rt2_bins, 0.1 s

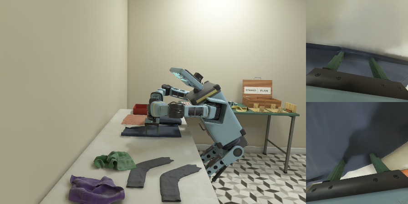R 501 -83 30, -1 10 -99, 100 -5 -1, 76. L 515 140 31, 0 -8 -100, 100 -4 0, 76. Base. Camera 526 1806 597, -1 -98 -19, -100 0 3

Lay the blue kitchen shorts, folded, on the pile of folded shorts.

0 128 128 125 128 128 128 78 128 128 125 128 128 128 78 128 128 128
